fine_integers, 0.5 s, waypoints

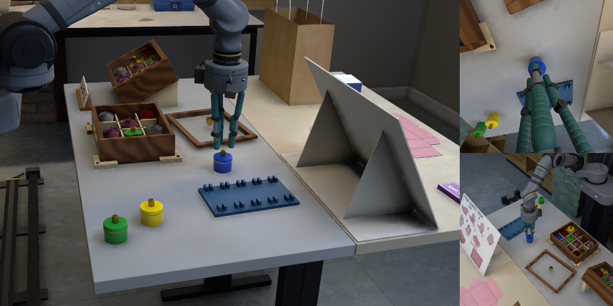R 608 6 876, 0 0 -100, 84 55 0, 27. Base. Camera 231 -1197 1435, 28 86 -42, 96 -29 5
60825,621,87648,-14910,-27644,-46,2665,0,0,0

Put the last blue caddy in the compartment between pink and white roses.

61007,494,85254,-14931,-27656,-48,2663,1,-1,-1
